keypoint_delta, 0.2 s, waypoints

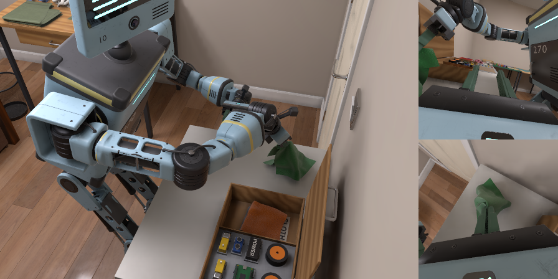R 243 931 966, 46 85 27, 47 2 -88, 3. L 65 943 1103, -27 -27 -92, -96 0 28, 40. Base. Camera 1096, -1 69 73, 100 2 0

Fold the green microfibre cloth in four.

R486467499496505489490506496 L500500500 B500500500
